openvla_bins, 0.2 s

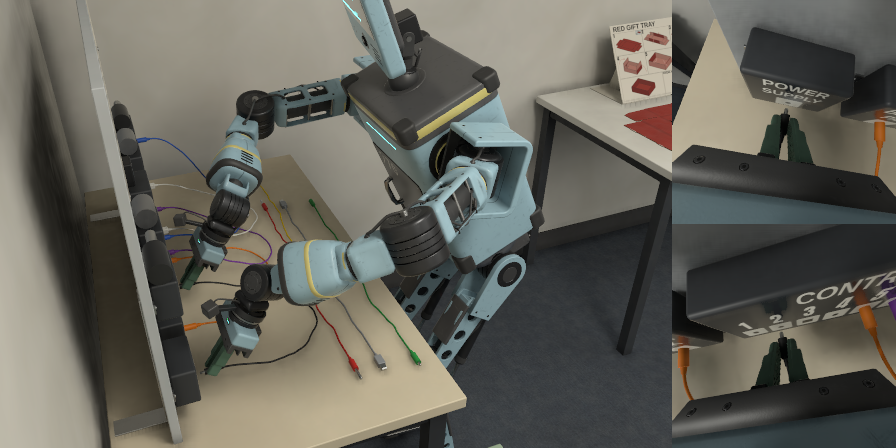R -346 134 1544, -52 81 26, -35 -48 80, 11. L -241 278 1305, -52 81 28, -34 -49 80, 11. Base. Camera 1007, -3 -85 -53

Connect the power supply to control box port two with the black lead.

125 128 127 129 126 128 0 125 129 127 128 128 128 0 128 128 128
